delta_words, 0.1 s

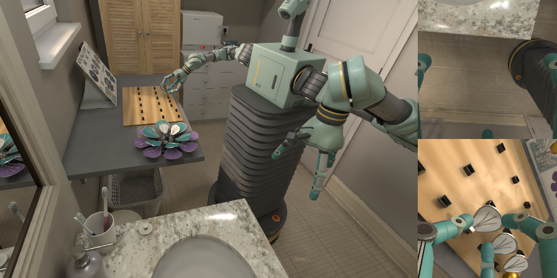R -206 571 1315, -67 72 -21, -60 -35 72, 41, tips 0 -28 147, 24 14 147, -25 15 147. L 280 368 416, 0 100 0, -79 0 61, 142, tips 0 82 147, 71 -41 147, -71 -41 147. Base. Camera 645, 5 58 81, 100 -9 0

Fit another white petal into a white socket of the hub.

R left 10 down 11 near 3 tipaway 0t500500500i500500500m500500500 L right 0 B500500500
